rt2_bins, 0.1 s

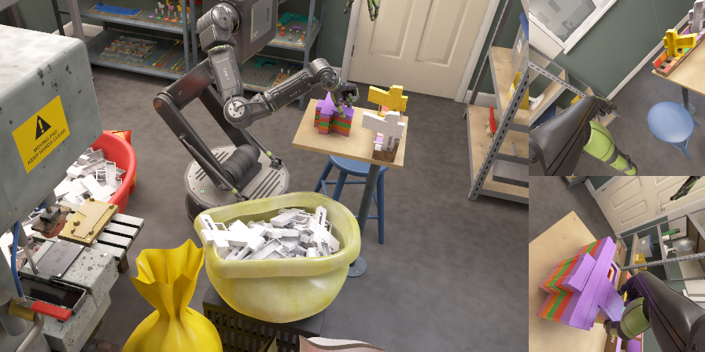R 510 -100 87, 47 -1 -88, 1 100 -1, 28, tips 15 17 124, 15 75 125, 6 43 72, -10 40 64, -21 39 57. L 366 340 261, 0 0 -100, -100 0 0, 96, tips 15 12 123, 21 -106 124, 4 -106 125, -13 -107 122, -28 -104 102. Base. Camera 899 -1493 975, -34 68 -65, 88 48 4

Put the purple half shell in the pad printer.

0 128 128 131 128 128 128 221 128 129 128 128 127 128 128 128 127 128 128 127 128 128 128 128 128 128 128 128 128 0 128 128 128 128 128 128 128 128 128 128 128 128 128 128 128 128 128 128
